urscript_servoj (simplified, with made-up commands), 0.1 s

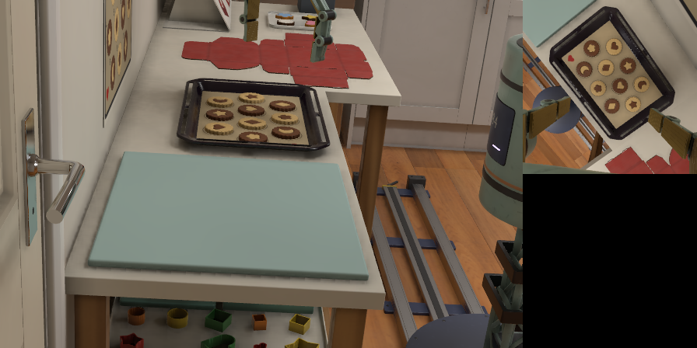R joints 14 32 132 3 15 -62, 575 -128 936, 1 1 -100, 71 -70 0, 175. Torso joints 160. Camera 685 1638 1399, -4 -92 -39, -100 2 7
servoj([0.2397, 0.5633, 2.3005, 0.0555, 0.2691, -1.0886])
rq_move(1)
set_torso([0.160])

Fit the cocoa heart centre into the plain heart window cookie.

servoj([0.2405, 0.5643, 2.3000, -0.0033, 0.2789, -1.0226])
rq_move(0)
